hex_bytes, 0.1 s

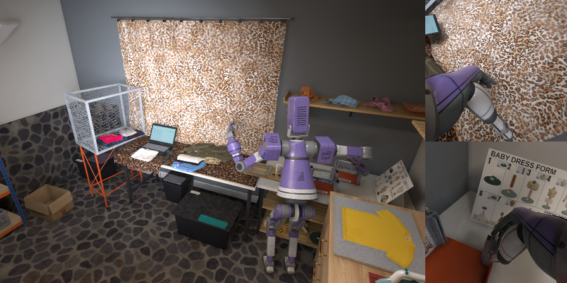R 1322 1223 1898, 16 94 29, 88 -1 -47, 31, tips 15 24 124, 24 70 125, 6 69 126, -10 40 65. L 241 883 2192, 77 2 63, 64 0 -77, 96, tips 15 12 123, 21 -106 124, 4 -106 125, -13 -107 122. Base. Camera 1340, 0 43 90, 100 -1 0

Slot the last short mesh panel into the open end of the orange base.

8048007F4800800800AD7800800800800800800800800800800800800800800800800800800000800800800800800800800800800800800800800800800
